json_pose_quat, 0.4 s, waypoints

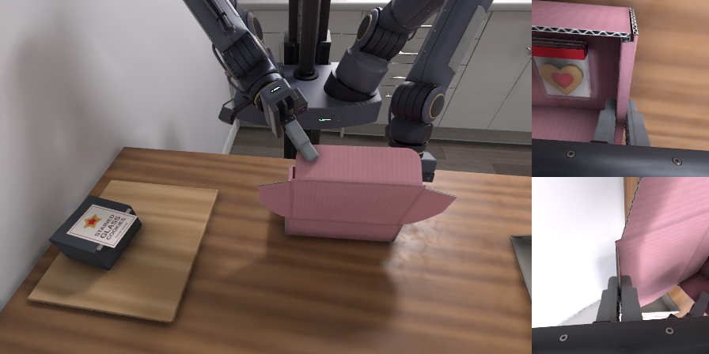R 564 -3 233, 73 55 -40, -49 1 -87, 2. L 520 188 52, 34 -1 -94, 3 100 0, 10. Base. Camera 931 -27 563, -68 -10 -72, -9 99 -4
{"right": {"position": [0.564, -0.003, 0.233], "rotation": [0.521, -0.683, 0.484, -0.168], "gripper": 0.002}, "left": {"position": [0.520, 0.188, 0.052], "rotation": [0.173, 0.017, 0.985, -0.002], "gripper": 0.010}, "base": [0.000, 0.000, 0.000]}

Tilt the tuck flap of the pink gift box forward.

{"right": {"position": [0.553, -0.002, 0.241], "rotation": [0.475, -0.693, 0.533, -0.100], "gripper": 0.030}, "left": {"gripper": 0.030}}
